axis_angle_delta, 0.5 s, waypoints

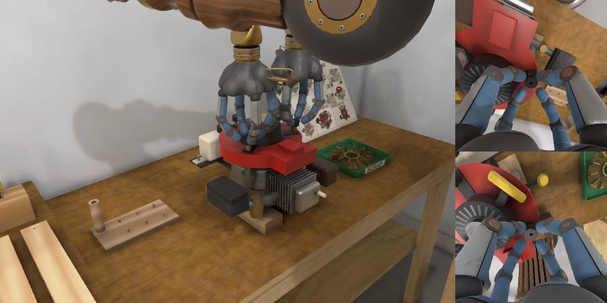R 582 -94 993, -1 0 -100, -85 -52 1, 35, tips 0 -27 179, 27 0 179, 0 27 178, -26 -1 179. L 556 69 993, 0 1 -100, -97 23 0, 34, tips 0 27 179, 27 0 178, 0 -27 179, -27 0 179. Base. Camera -173 508 1373, 79 -41 -45, -48 -88 -4

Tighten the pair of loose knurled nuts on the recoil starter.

right position: 0.0 -0.1 -0.8; rotation: 0.01 -0.02 1.00 21.4; gripper: 1.9; thumb: 0.0 0.9 -0.1; index: -1.0 0.0 -0.2; middle: 0.0 -0.9 -0.2; ring: 1.0 0.0 -0.2
left position: 0.0 0.0 -0.8; rotation: 0.00 -0.01 1.00 21.3; gripper: 2.2; thumb: 0.0 -0.8 -0.1; index: -0.8 0.0 -0.2; middle: 0.0 0.8 -0.3; ring: 0.9 0.0 -0.3
base: 0.0 0.0 0.0
